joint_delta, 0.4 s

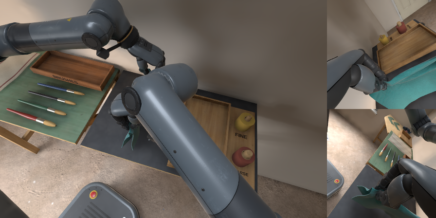R joints 45 69 -39 134 107 -71 -37, 393 -76 1005, 1 0 -100, -26 96 -1, 0, tips 15 37 122, 24 50 125, 6 50 124, -13 47 121. L joints 58 41 -50 107 69 -65 5, 568 -34 1009, 2 -4 -100, -44 90 -5, 0, tips 14 -40 124, 24 -51 125, 6 -52 126, -13 -47 121. Torso joints 661. Base. Camera 250 -253 1438, 47 25 -85, 53 -85 5

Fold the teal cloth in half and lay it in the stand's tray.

R443592582418614446343500t506534483i498476487m500489494r500501500 L558371472365455561507500t510459477i498525487m500515492r500500500 T502 B500500500
